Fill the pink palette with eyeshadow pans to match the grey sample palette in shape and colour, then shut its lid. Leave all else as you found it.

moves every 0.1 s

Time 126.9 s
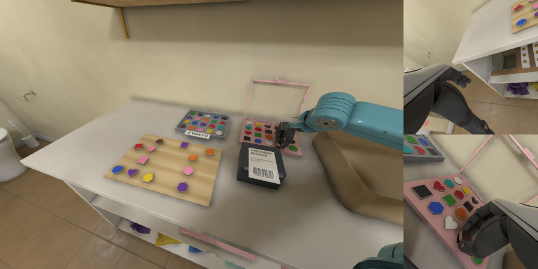C538 R578588351500600502517498598020t515528624i524562625m506565625e629544277 L389575260500600500540500408096t515512623i521394624m504394625e386520165 E476538

Rt500502500m500499500
Rt500501500m500501500
Rt500499500i500501500m500502500
Ri500502500m500503500
Rt500499499i500503500m500503500
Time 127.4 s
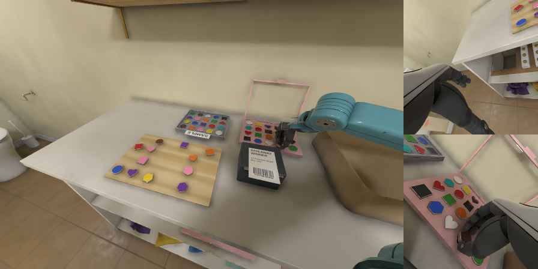C538 R579588352500600502518498598023t516526624i524563625m506566625e629544277 L389575259500600500540500408096t515512623i521394624m504394625e386520165 E476538

Rt500498499i500504500m500503500
Rt499494500i500508500m500506500
Rt499493500
Rt500496501i500505501
Rt500500501
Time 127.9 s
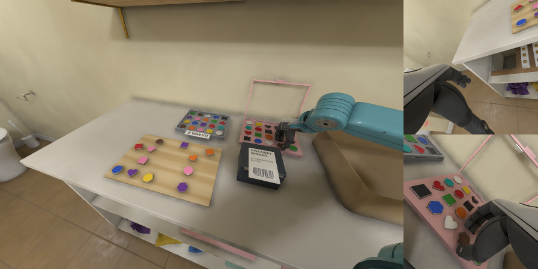C538 R579588352500600502518498598037t515519624i524571625m506572625e629544277 L389575259500600500540500408096t515512623i521394624m504394625e386520165 E476538

R500498500i500501500
R500494500t500501500
R496489503500499500500i500501500
R490487509500497500500
R481489515500496500500
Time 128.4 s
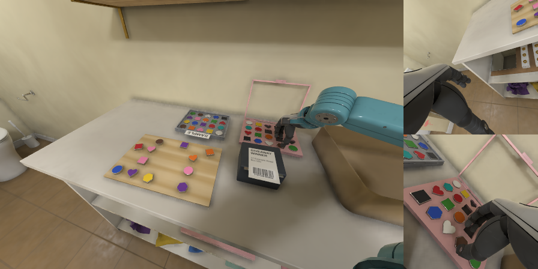C538 R577585353500600502516498599037t515521624i524573625m506573625e628544279 L389575260500600500540500408096t515512623i521394624m504394625e386520165 E476538

R471494521500495500500
R462499523500494500500
R456501522500494500500e477491540
R453500518500494500500
R451498513501494500500
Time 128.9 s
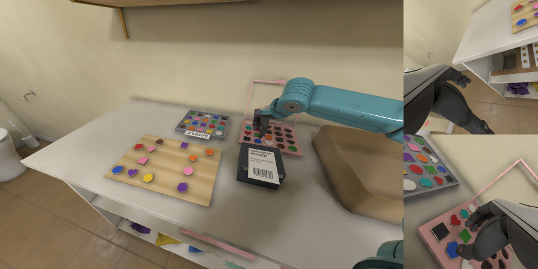C538 R557584365500600502506498600037t515521624i524573625m506573625e617541299 L389576260500600500540500408096t515512623i521394624m504394625e386520165 E476538

R449501505500494500500
R449501499500494500500
R450500491500494500500
R451499484501495501500e473495521
R453500478500495501500e472493519
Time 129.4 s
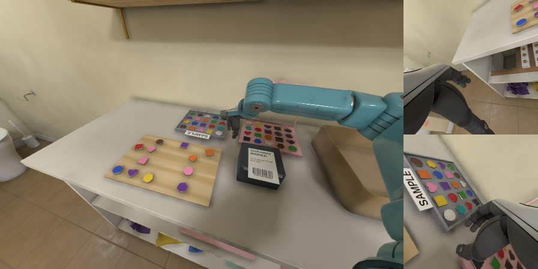C538 R530584363500600502495498600037t515521624i524573625m506573625e601538313 L389576260500600500540500408096t515512623i521394624m504394625e386520165 E476538

R457500473500494500500e474493516
R462501469500494500500
R467502467500494500500
R474505470500494500500
R482507476500495500500
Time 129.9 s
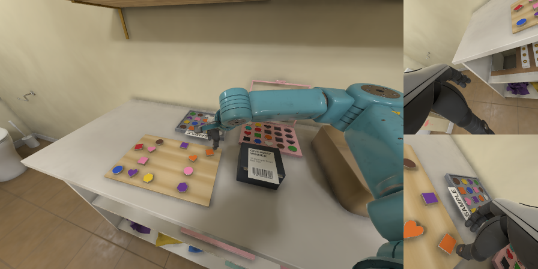C538 R511585347500600502485498599037t515521624i524573625m506573625e589537321 L389576260500600500540500408096t515512623i521394624m504394625e386520166 E476538

R490507485499497500500
R496504493
hold
hold
hold
R499504501
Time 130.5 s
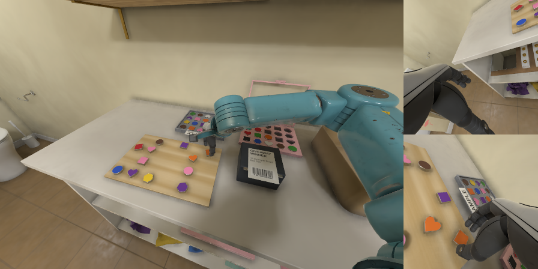C538 R508587343500600501482499598037t515521624i524573625m506573625e586537322 L389576260500600500540500408096t515512623i521394624m504394625e386520166 E476538

R499508501500501500500
R499510501
R500508500
R500506500
hold
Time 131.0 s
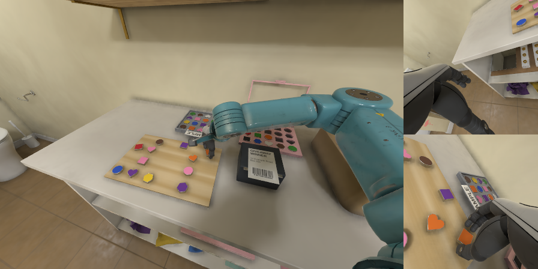C538 R508591343500600501483499598037t515521624i524573625m506573625e586539322 L389576260500600500540500408096t515512623i521394624m504394625e386520166 E476538

hold
hold
Rt500506500i500494500m500495500
Rt500511500i500489500m500490500
Rt500504500i500498500m500498500
Rt500499500i500498500m500499500
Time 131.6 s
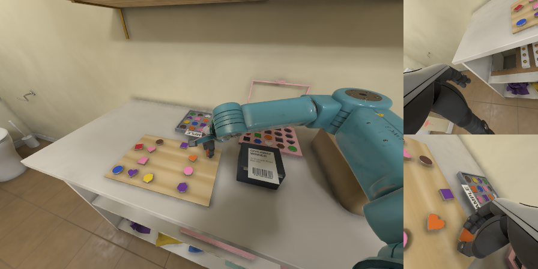C538 R508591343500600501483499598026t515526625i524567626m507567626e586539322 L389576260500600500540500408096t515512623i521394624m504394625e386520166 E476538

Rt500503499i499497499m500499499
Rt500506499m500496499
Rm500497499
hold
hold
R500499500
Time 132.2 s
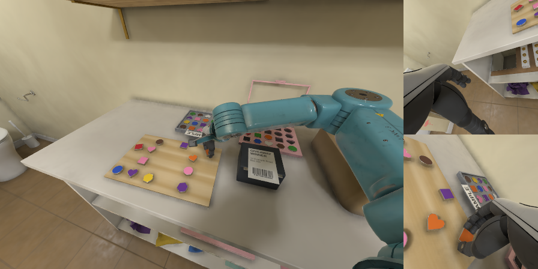C538 R508591343500600501483499598026t515526624i523567625m507567625e586539322 L389576260500600500540500408096t515512623i521394624m504394625e386520166 E476538

R500496500
R500492500
R501487501500498500500
R503482502500494500500e509491496
R506474503500490500500e515487492
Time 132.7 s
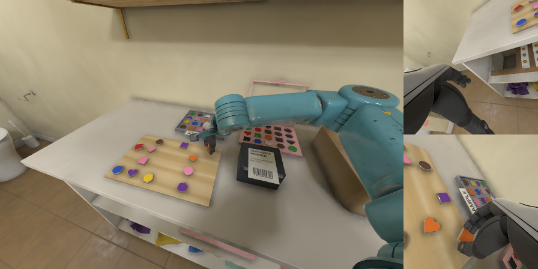C538 R508585344500600501479499598026t515526624i523567625m507567625e587537321 L389576260500600500540500408096t515512623i521394624m504394625e386520165 E476538

R508463504500488500500e520484489
R513455506500487501500
R519455508500487500500
R529465514500486500500
R540482520500486500500
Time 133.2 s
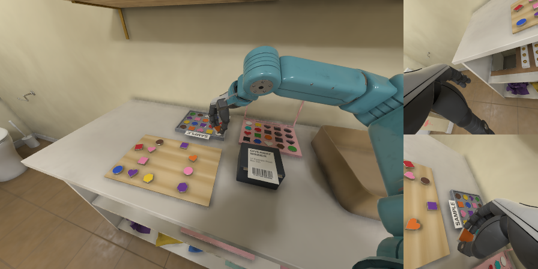C538 R517565348499600501457498590025t515526624i523567625m507567625e600532314 L389576260500600500540500408096t515512623i521394624m504394625e386520166 E476538

R548495523500486500500
R551500524500486500500
R551501524500487500500
R551501525500487499500
R550506524501486499500
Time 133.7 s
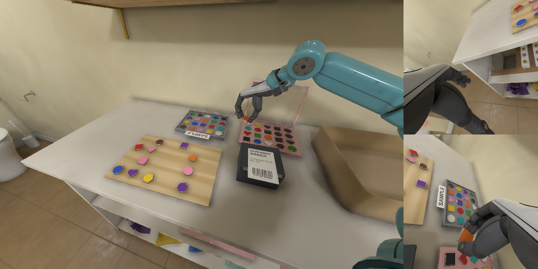C538 R543564360499600501436498577025t515526624i523567625m507567625e615538300 L389576260500600500540500408096t515512623i521394624m504394625e386520166 E476538

R548514523501486499500
R547521522500486499500
R545525522500486499500
R545526522501486500500
R545526522501486500500
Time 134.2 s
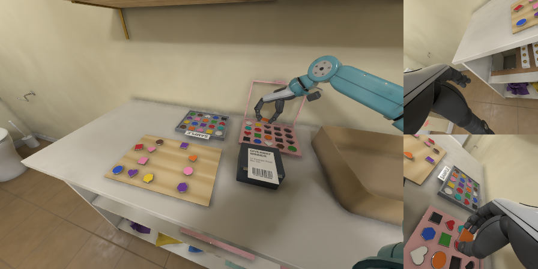C538 R568574372498600501419498558025t515526624i523567625m507567625e619541296 L389576260500600500540500408096t515512623i521394624m504394625e386520166 E476538

R544525521500486499500
R540524520500486499500e486500518
R534521516501487499500
R526515513501489499500
R516511507500492499500
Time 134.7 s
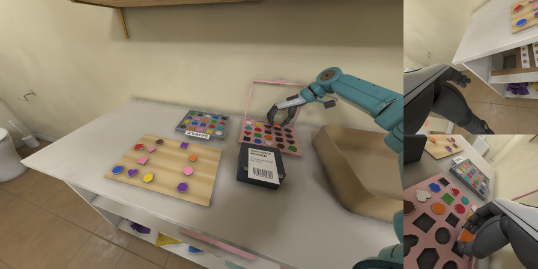C538 R588586381498600501407498537025t515526624i523567625m507567625e612542305 L389576260500600500540500408096t515512623i521394624m504394625e386520165 E476538

hold
R502501501
hold
hold
R501502498
R501504496
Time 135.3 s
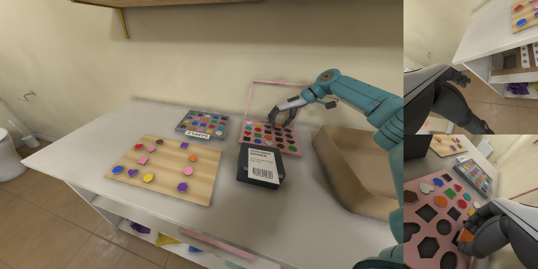C538 R589587382499600501406498534025t515526624i523567625m507567625e610542306 L389576260500600500540500408096t515512623i521394624m504394625e386520165 E476538

R501505497
R501505500t500504499i500498500
R500503500t500501500i500499500m500499500
Rt500499500i500501500m500501500
Rt500499500m500502500
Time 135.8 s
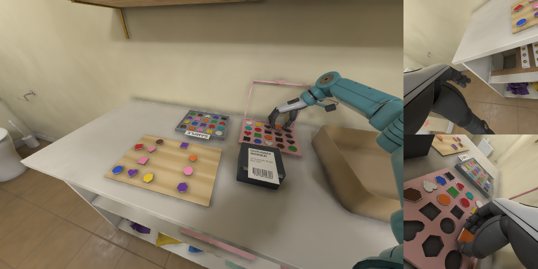C538 R590589381499600501406499535026t515525625i524567626m507567625e611543305 L389576260500600500540500408096t515512623i521394624m504394625e386520165 E476538

Rt500498500i500502500m500502500
Rt500497500i500503500m500503500
Rt500496500i500505500m500504500
hold
hold
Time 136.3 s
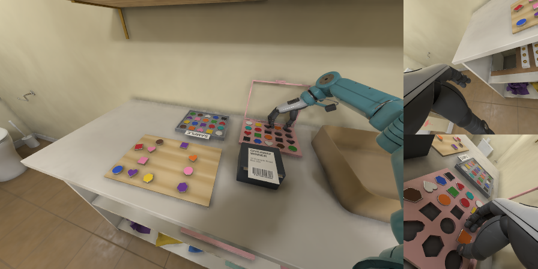C538 R590589381499600501406499535036t515521625i524572626m507572625e611543305 L389576260500600500540500408096t515512623i521394624m504394625e386520166 E476538

Rm500501500
hold
R500496500
R499491500
R491488498
R481488495
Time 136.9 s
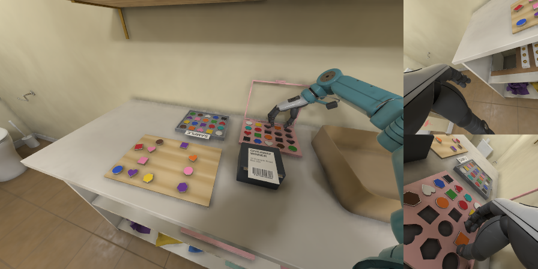C538 R588586380499600501406499534037t514521625i524573626m507573625e611542305 L389576260500600500540500408096t515512623i521394624m504394625e386520165 E476538

R470491492
R460496489500499500500
R452500487
R449501486
R447500486500499501500e498497502
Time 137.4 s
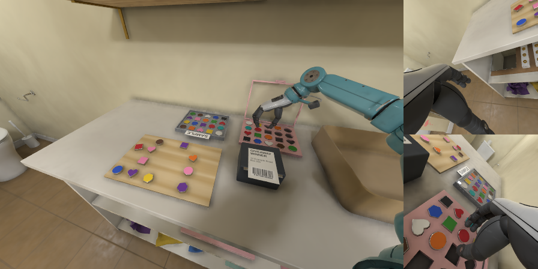C538 R567584375499600501406499534037t515521625i524573626m507573625e613542303 L389576260500600500540500408096t515512623i521394624m504394625e386520166 E476538

R447500486
R447500486
R448501486500499500500
R447500486
R447500486500499501500e483496515
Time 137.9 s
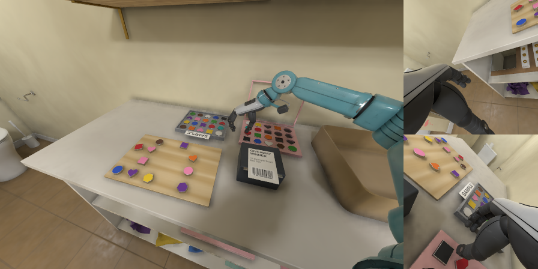C538 R539584368499600501405499532037t515521625i524573626m507573625e608541308 L389576260500600500540500408096t515512623i521394624m504394625e386520166 E476538

R448500486500499501500e482494515
R448499486
R447500486500499500500
R447499486
R448500485500499501500
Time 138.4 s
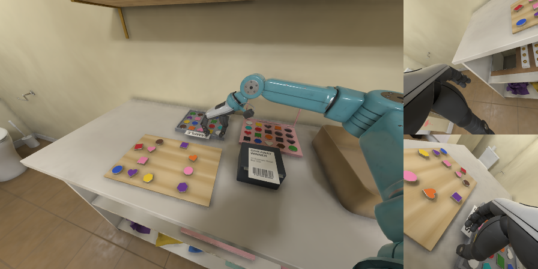C538 R511584360499600501405499531037t515521625i524573626m507573625e596539317 L389575260500600500540500408096t515512623i521394624m504394625e386520165 E476538

R448500486500499501500e467495516
R451502487e464493515
R455503488500499500500
R465506490
R475508493
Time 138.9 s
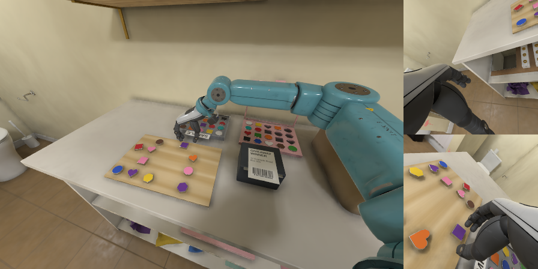C538 R486585354499600500404499529037t515521625i524573626m507573625e578537324 L389576260500600500540500408096t515512623i521394624m504394625e386520166 E476538

R487505497
hold
R500500500
hold
R501501500
R501504499
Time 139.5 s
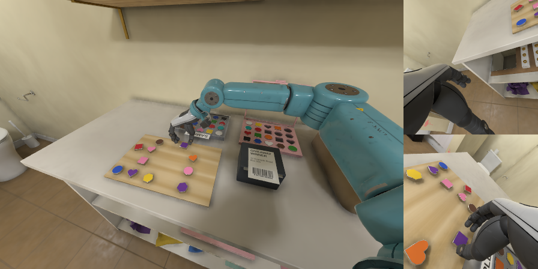C538 R483587353499600501404498529037t515521625i524573626m507573625e576538325 L389576260500600500540500408096t515512623i521394624m504394625e386520165 E476538

R502508499500501500500
R501510499
R500509500
R500506500
hold
